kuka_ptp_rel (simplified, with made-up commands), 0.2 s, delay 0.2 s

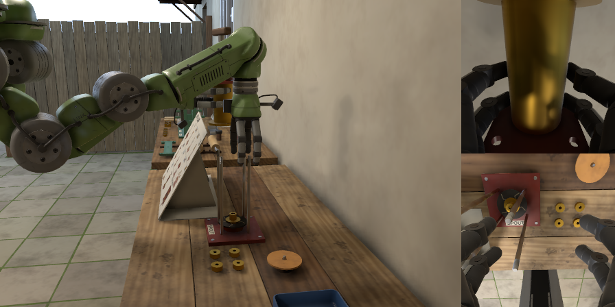R joints -11 33 72 10 114 154 -136, 611 -92 244, -1 0 -100, -14 -99 1, 85, tips 19 -50 146, 18 51 146, -18 50 146, -18 -50 146. L joints -18 -38 74 90 -22 -49 -50, 614 128 364, 100 8 -1, -8 100 1, 50, tips 19 32 146, 18 -34 146, -18 -34 146, -18 32 145. Torso joints 697. Base. Camera 323 -951 482, 27 93 -25, 96 -28 0

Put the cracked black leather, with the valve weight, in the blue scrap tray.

R: PTP_REL {A1 -2.27, A2 1.65, A3 -2.10, A4 0.49, A5 -0.09, A6 0.11, A7 2.17}
R: GRIP(86.3)
L: PTP_REL {A1 0.44, A2 -0.04, A3 0.03, A4 0.05, A5 0.21, A6 0.03, A7 -0.05}
L: GRIP(34.9)
